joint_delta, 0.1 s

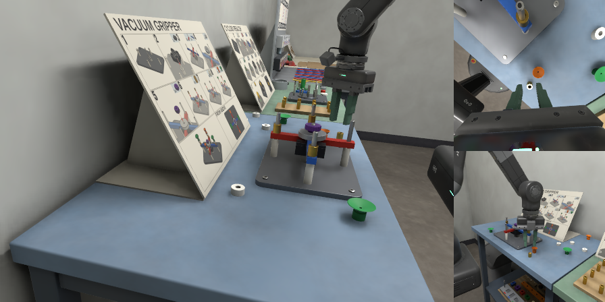R joints 10 31 114 0 36 -68, 388 -126 59, 0 0 -100, 84 -54 0, 28. Torso joints 469. Camera 426 703 257, 27 -89 -36, -95 -31 5

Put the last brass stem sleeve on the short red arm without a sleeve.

R516518509495472488500
